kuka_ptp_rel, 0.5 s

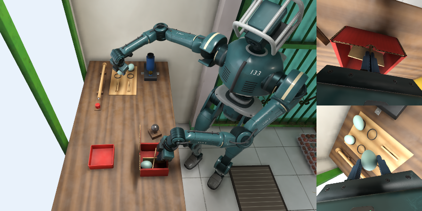R joints 80 82 -91 76 70 -95 -13, 336 -659 949, -30 -33 -89, -17 94 -29, 44. L joints 56 -8 -49 54 36 -80 -1, 580 -80 879, 23 -24 -94, 70 71 -1, 2. Torso joints 429. Base. Camera 1012 258 1878, -51 -43 -74, -69 72 5

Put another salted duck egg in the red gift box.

R: PTP_REL {A1 2.75, A2 -3.15, A3 -0.87, A4 16.42, A5 5.95, A6 -2.33, A7 29.49}
R: GRIP(41.2)
L: PTP_REL {A1 -0.90, A2 -1.26, A3 -0.01, A4 0.90, A5 -5.57, A6 -0.92, A7 13.27}
L: GRIP(0.0)
